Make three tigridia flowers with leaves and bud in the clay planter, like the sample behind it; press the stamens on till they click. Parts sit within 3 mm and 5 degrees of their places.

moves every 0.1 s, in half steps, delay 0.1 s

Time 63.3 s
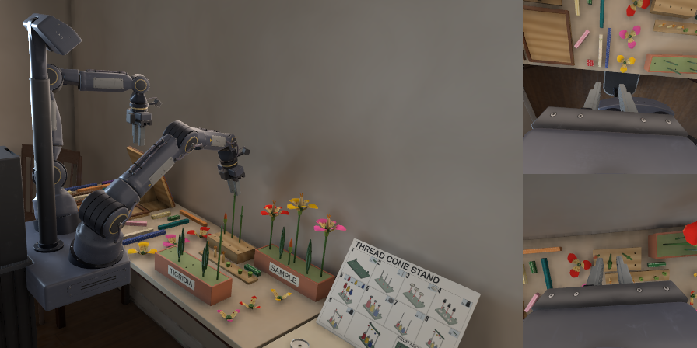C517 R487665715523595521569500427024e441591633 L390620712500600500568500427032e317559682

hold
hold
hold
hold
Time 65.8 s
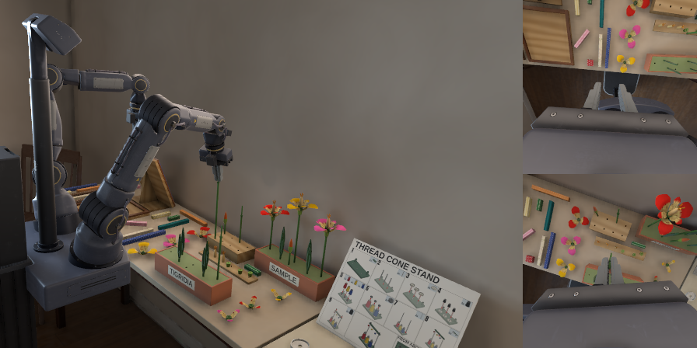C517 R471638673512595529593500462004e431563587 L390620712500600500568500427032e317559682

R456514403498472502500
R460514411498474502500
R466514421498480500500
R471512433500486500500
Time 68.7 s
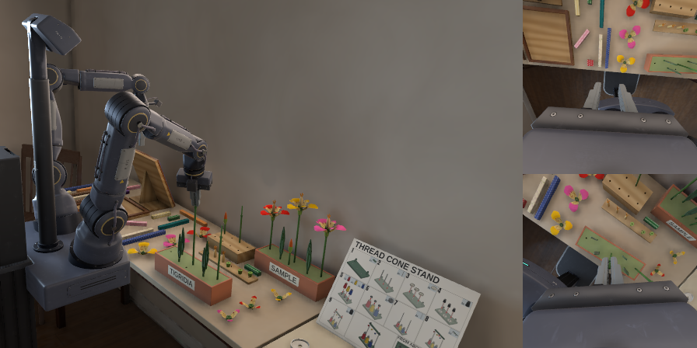C517 R455652641504595531599500487004e417560564 L390620712500600500568500427032e317559682

R496526496502498500513
R496514496
R498502498500500500500
hold
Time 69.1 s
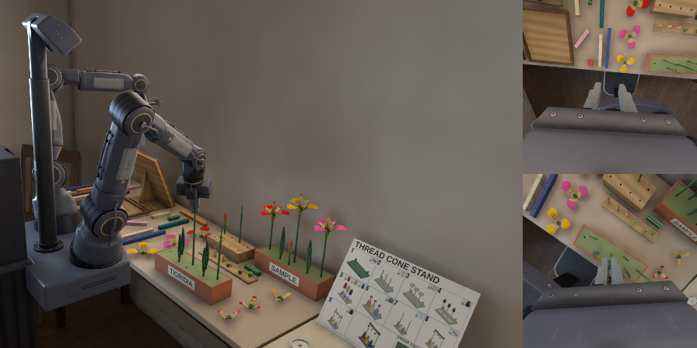C517 R455658641504595532599500488004e418560565 L390620712499600500568500427032e317559682

hold
hold
hold
R498500498
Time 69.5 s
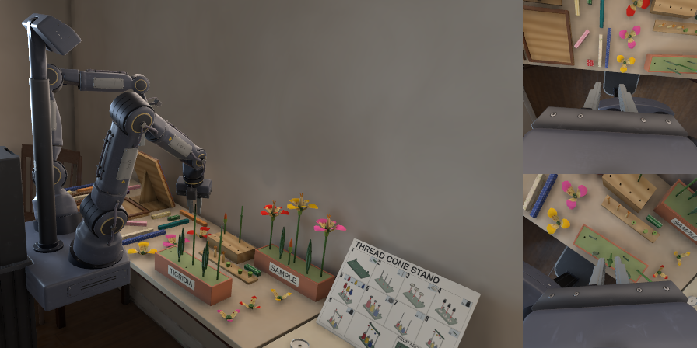C517 R455657641504595532599500488017e419560565 L390620712500600500568500427032e317559682

hold
hold
hold
R498480494
R498462488
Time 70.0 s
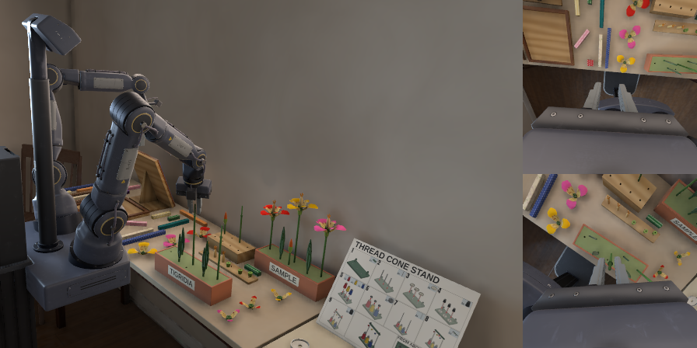C517 R455656640504595531599500488017e418560565 L390620712499600500568500427032e317559682

R498450484
R500446490
R514446512498502500500
R533446537498506500507
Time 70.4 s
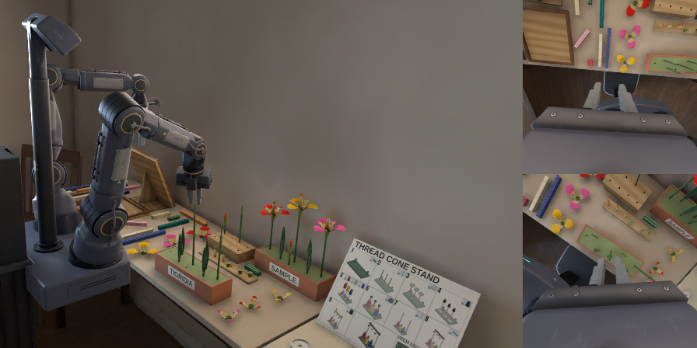C517 R455646639504595531599500488017e413560561 L390620711500600500568500427032e317559682

R545462561498506500500
R552478577498506500500
R552502583498506500500
R550522585498506500500
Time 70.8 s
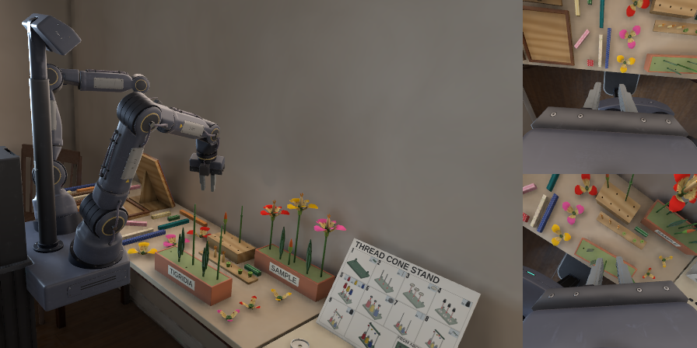C517 R466640653505595529599500483024e422560570 L390620712500600500568500427032e318559682

R548536583498506500500
R544546579498506498500
R542552575498506498500
R542556575500506500500
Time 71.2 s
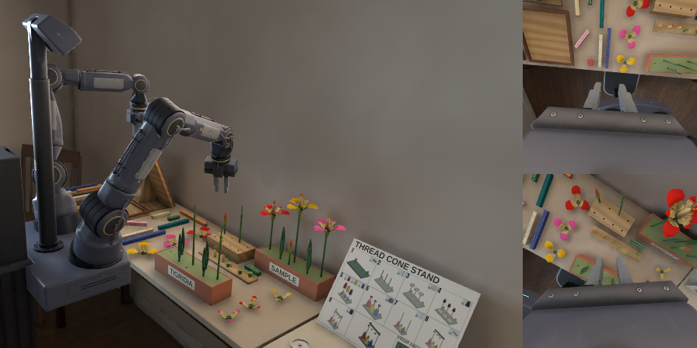C517 R476648671506596527598500479024e436566588 L390620712500600500568500427032e317559682

R544558577500506500500
R542556575498506498500
R542554573498506498500
R540554571498506500500
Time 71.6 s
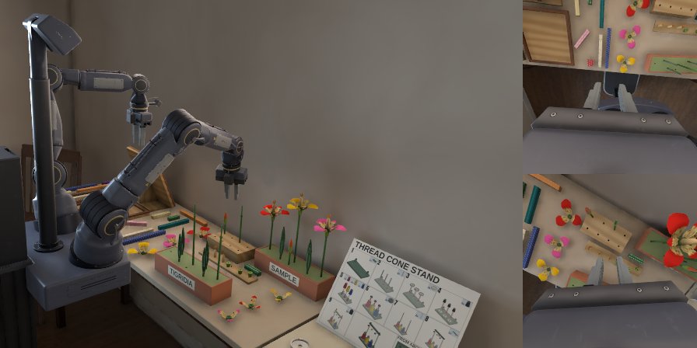C517 R487662690507597524597500474024e447580611 L390620712500600500568500427032e317559682

R535548561500506500500
R529540551500504500500
R521526536
R512516522500502498500
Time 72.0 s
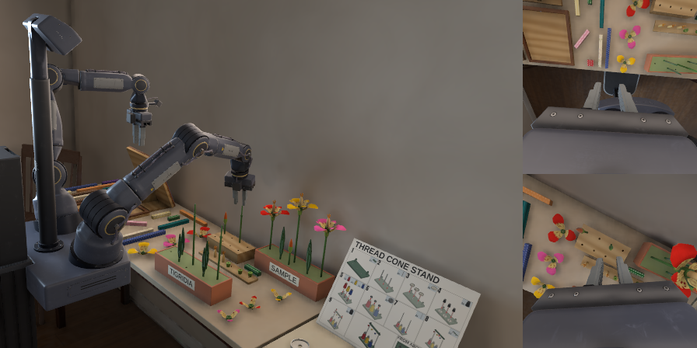C517 R493671701507597523596500471024e450590621 L390620712500600500568500427032e317559682

R506506508
R500500502
hold
hold
hold
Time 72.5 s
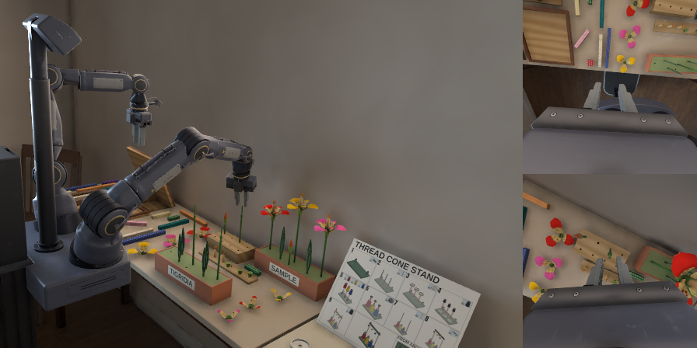C517 R494673703508597523596499471024e451594625 L390620712500600500568500427032e317559682

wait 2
R500510500
R502524504
R502536506500500502500
R502538506
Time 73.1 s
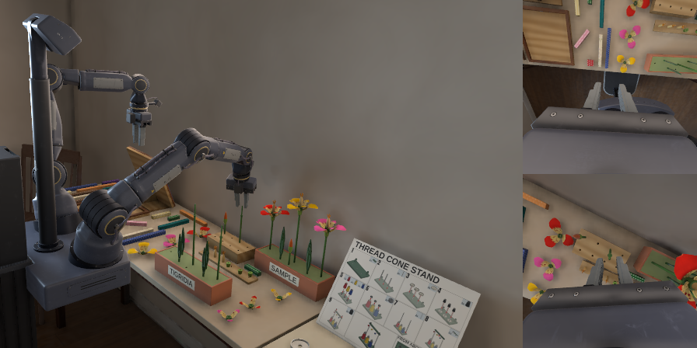C517 R495675704508597523596499471024e451595626 L390620712500600500568500427032e317559682

R500530504
R500520502
R500510500
hold
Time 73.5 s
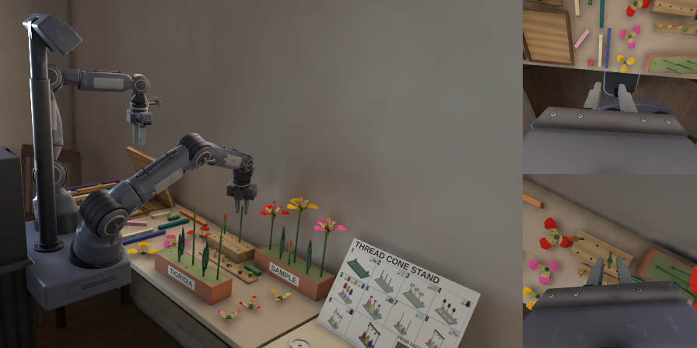C517 R495682705507597523596500471024e453599628 L390620712500600500568500427032e317559682

R498498498
R498498498500500500476
hold
hold
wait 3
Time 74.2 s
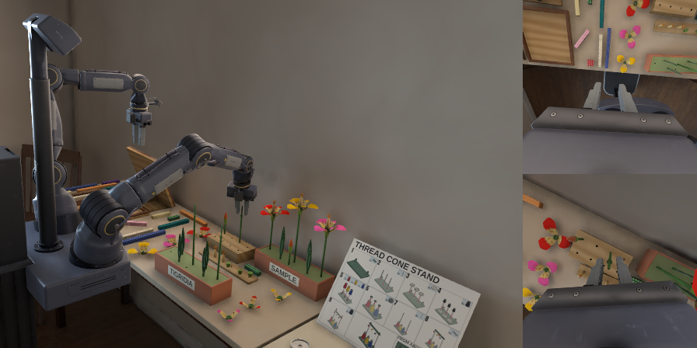C517 R495683705507597523596500470024e453600628 L390620712500600500568500427032e317559682

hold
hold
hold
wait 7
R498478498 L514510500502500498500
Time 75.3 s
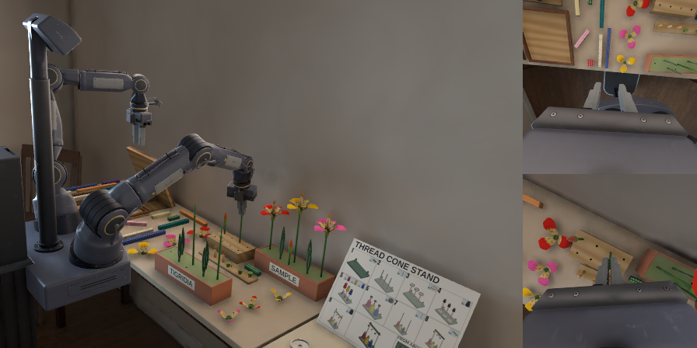C517 R495683705507597523596500471004e453600628 L390620712500600500568500427032e317559682

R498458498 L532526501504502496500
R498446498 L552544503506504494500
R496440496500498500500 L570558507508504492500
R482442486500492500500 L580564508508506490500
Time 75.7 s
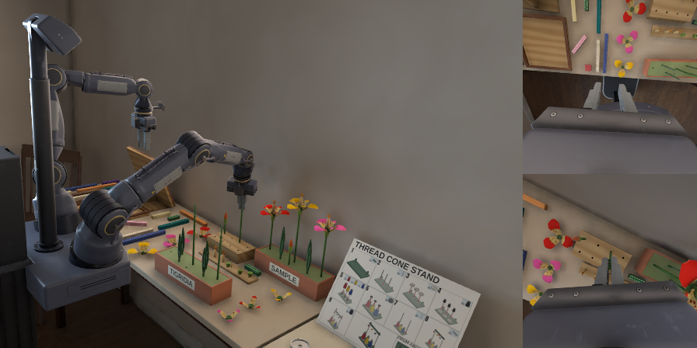C517 R495674705507597523596500471005e451596627 L399627713503600503567500426032e325560685

R461448473500484500500 L582566508508506490500
R437450457500476500500 L582568506510506490500
R425454446498474500500 L580564506510504490500
R417460440498472500500e481442430 L582566506508504488500
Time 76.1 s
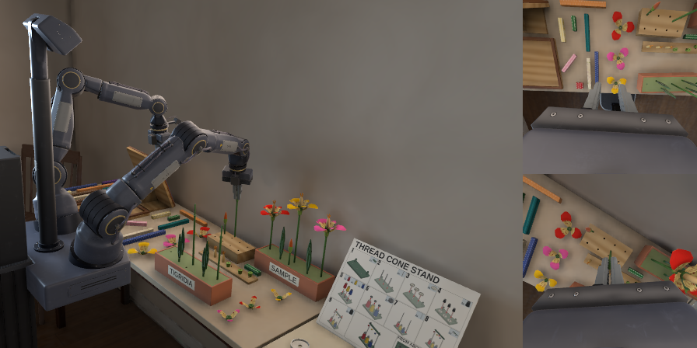C517 R487664700505597524598500481004e448586619 L415640715509599508564500423032e336562689

R411468438498470502500 L584568508508506488500
R413480438498472502500 L582564508508506488500
R411490438498472500500 L582564510510504488500
R407500436498470500500 L584568510510504488500
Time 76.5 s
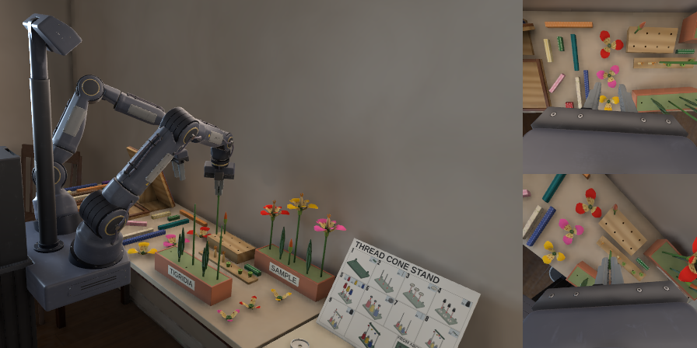C517 R469657687500597523600500502004e443574604 L433655716517598513561500421032e352568692

R405506438498470502500 L584566508508506490500
R407510442498472502500 L582564508508506490500
R409512444500472500500 L584566510508506488500
R419512452500476500500 L582564508508504488500
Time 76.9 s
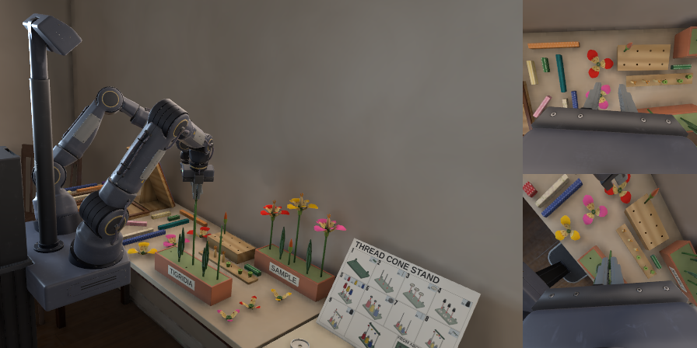C517 R449658674495597522597500524004e436567592 L451670718524595518558500419032e368578694

R433510461498480500500 L578562508508504488500
R453508473498488500500 L570554507508504490500
R470506483500494500500 L558544507506504492500
R484502490 L542530505504504492500
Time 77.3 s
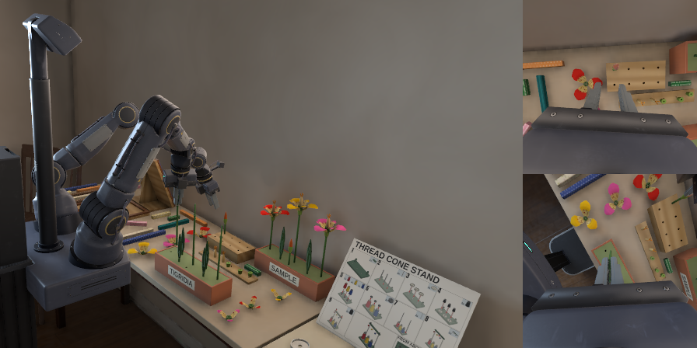C517 R435661666492598520592500538004e432564586 L468684720532592522556500417032e382591694

L522518504
L508508502502500498500
L502502500
hold
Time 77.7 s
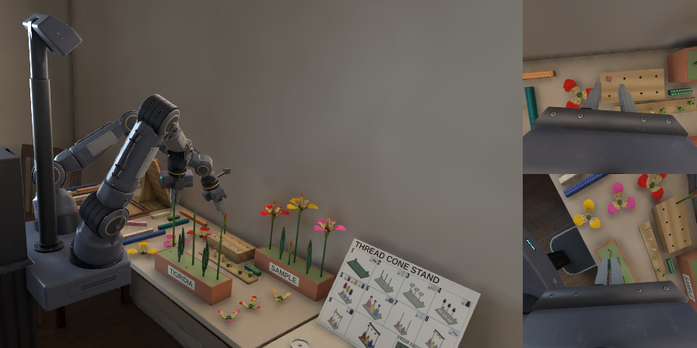C517 R433661665492598520592500539004e432564585 L475689721535591523554500416032e387597693

hold
hold
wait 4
L496498502
hold
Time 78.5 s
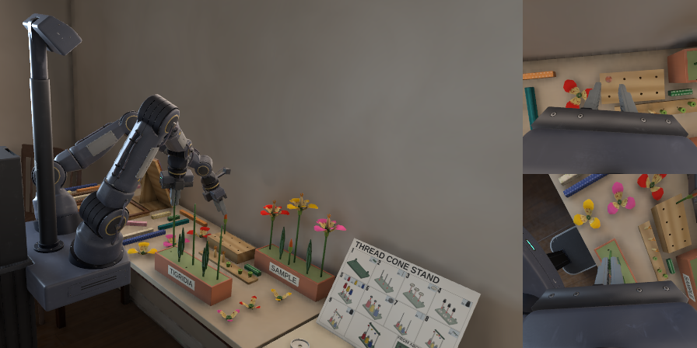C517 R433661665492598520592500539004e432564585 L475689721535591523554500416032e387596694

R496498502
hold
R498500500
hold
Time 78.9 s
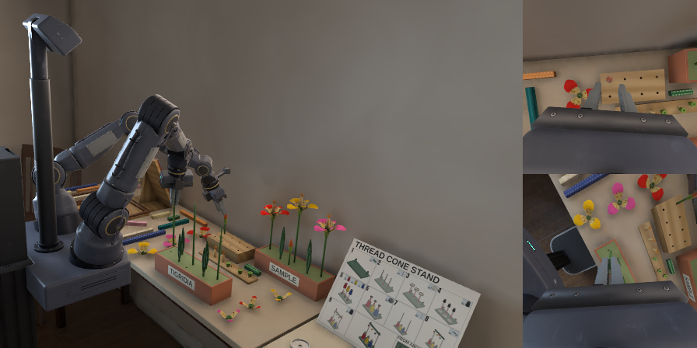C517 R433661665492598520592500539004e432564586 L475689721536591523554500416032e387596694

hold
R498498498
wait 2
R492508498 L502512504
R488516496 L508528508
R488516494 L512540510
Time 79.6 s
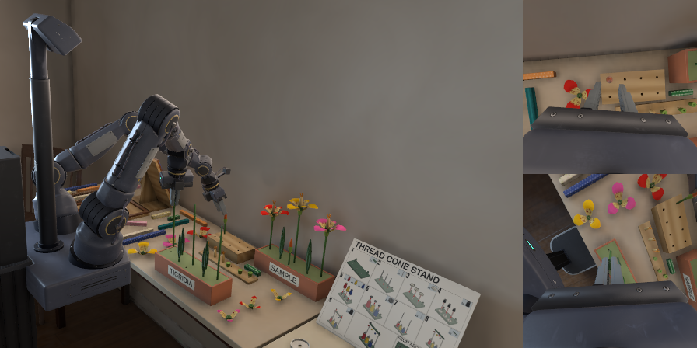C517 R432662665492598520592500539004e432564586 L475690721535591523554500416032e388597694

R490512494 L512540508
R494510498 L508534506
R496510498 L506522506500500498479
R496508498 L502512504
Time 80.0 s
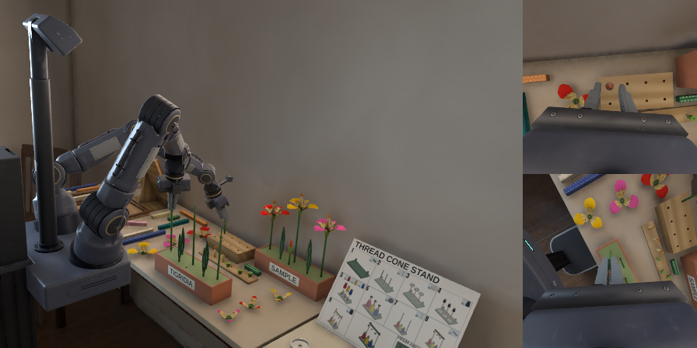C517 R431665664492598521592500539004e432564587 L478698723535591523554500416032e391605695

R498508500
R498506500 L498498498
R498506500
hold
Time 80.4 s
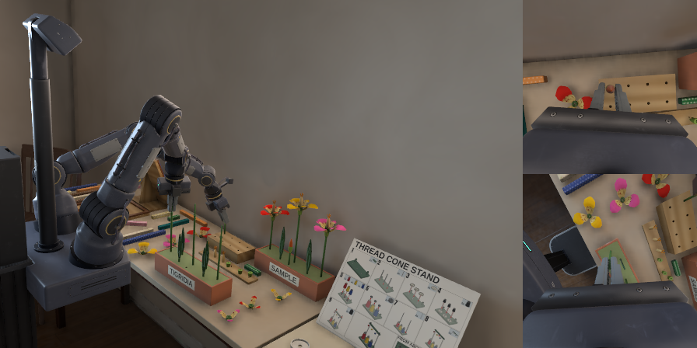C517 R431667664492598521592500539004e433564588 L479700724536590523554500416015e392606695

hold
L498498498500500500496
L498498498500500500505
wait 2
R498516498
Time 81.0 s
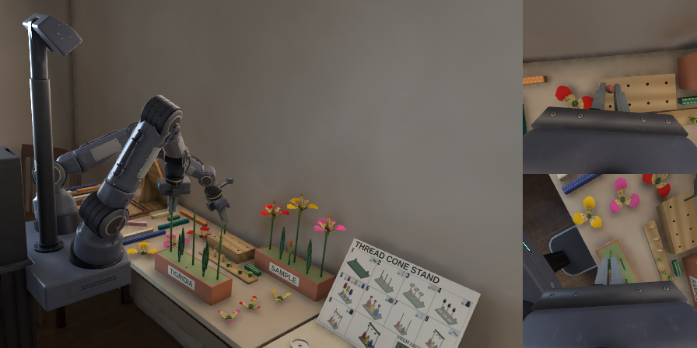C517 R431668664492598520592500539004e433565588 L479700724536590523554500416014e392606695

R500532496502500502500
R500534496 L498498500500500500500
R500526496502500502513
R498514498
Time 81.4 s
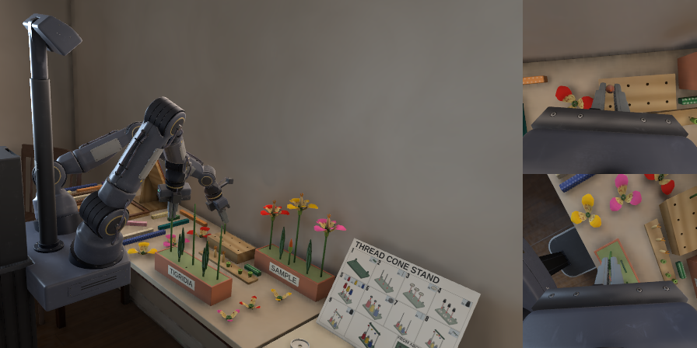C517 R431674663491597522592500539004e435566591 L479700724536591523554500416014e392606695

hold
hold
hold
hold
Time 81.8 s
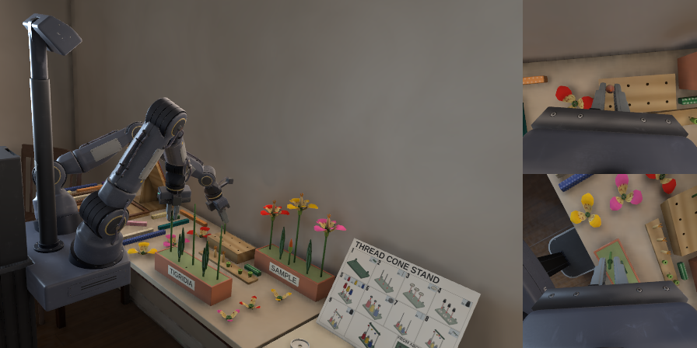C517 R431675663490597522592500539017e436566591 L479700724536591523554500416014e392606695

hold
hold
R500480494 L498478498
R504458490 L498458498
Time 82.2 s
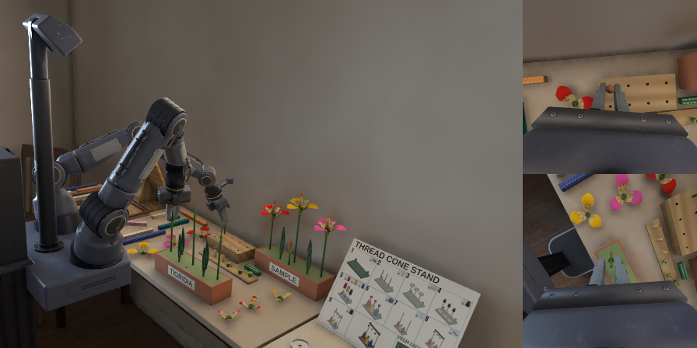C517 R431675663490597522592501539017e436566591 L479700724536591523554500416014e392606695

R508444484 L498442498
R514438480498500500515 L496438498
R531430471 L494428494
R551430461498500498500 L490422484
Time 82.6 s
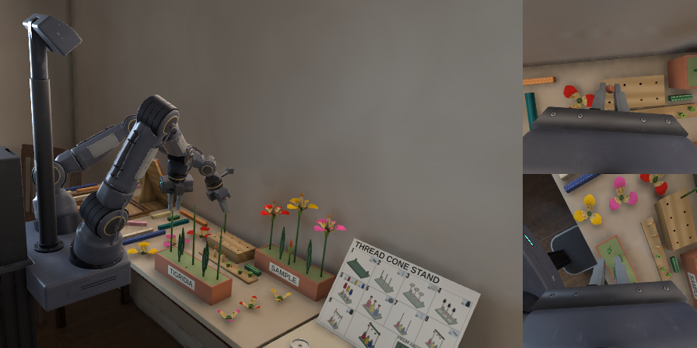C517 R434662659490597521592501539017e432564583 L478687723536590523554500416014e389600694

R563428453498500498500 L479416466
R567430449496500498500 L469414449
R569436447496500498500 L459418435500500502500
R571444446496500498500 L454428429e455438471
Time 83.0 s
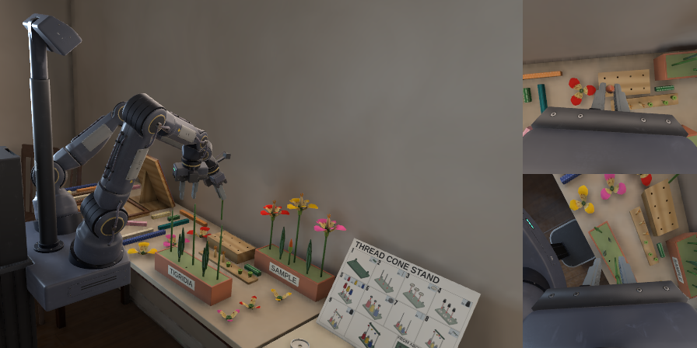C517 R448647649491598520592500539032e425561571 L473669715536590523554500416014e382587690

R575452444 L452436427
R577458442496500498500 L452438423498500502500
R567466449 L452440421
R555472457498500498500 L450440421
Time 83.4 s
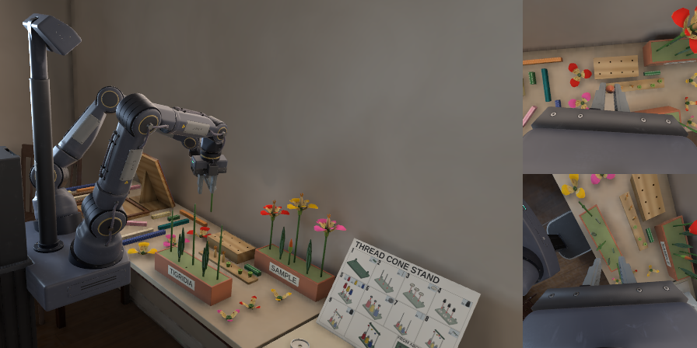C517 R465637637492598517592501539032e422561567 L464655699535591523554500416014e371574683

R539480469498500498500 L450438421
R524488479 L452440421
R510494492 L454446419498500502500
L456454413
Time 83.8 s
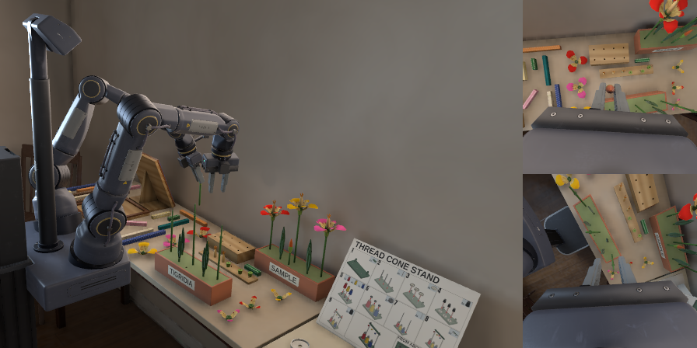C517 R473633631492598516592501539032e423561567 L452641679535591522554500416014e357563674

L460468403500500502500
L464486401
R498498500 L470506399
L476526398498500502500
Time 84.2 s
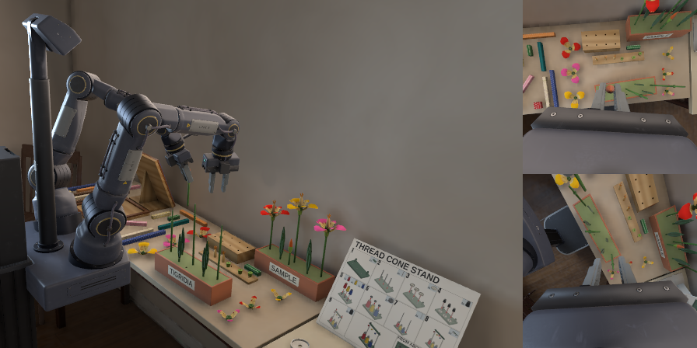C517 R473633631493598516592500539032e423561567 L445637660534591522554500416014e353560668

L484548408
L492564416
L499582432
L507590452
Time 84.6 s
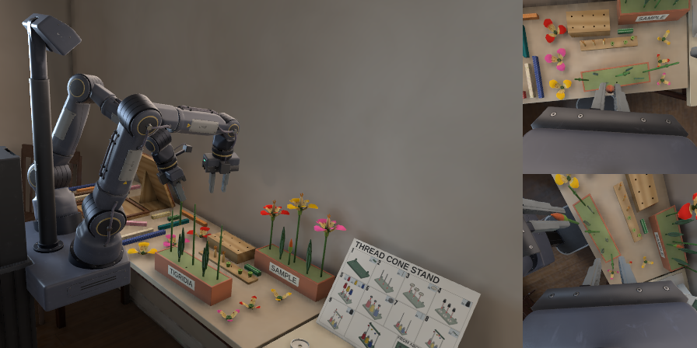C517 R473633631493598516592500539032e423561567 L443649641533592522555501416014e358561658

L513600474
L520600490
L518588504498500500500
L516570510
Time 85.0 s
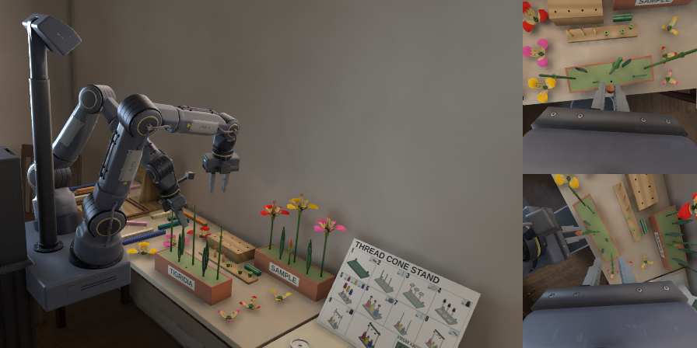C517 R473633631493598516592500539032e423561567 L447673636532592522555500416014e372570649

L512548510
L508532506
L502512504
L498502502
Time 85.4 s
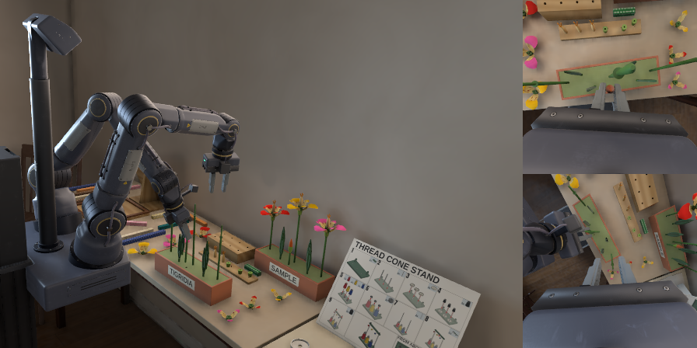C517 R473633631493598516592500539032e423561567 L450681637532592521555500416014e377573647

L496498500
hold
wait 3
L500502496
L502506492
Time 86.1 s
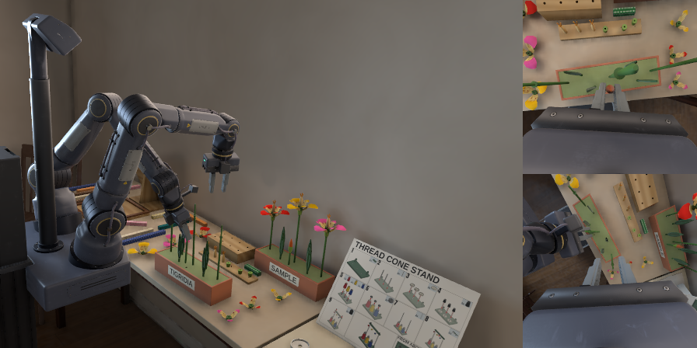C517 R473633631493598516592500539032e423561567 L450681637532592521555500416014e377573647

L502508490
L500508492
L498508496
L498506500
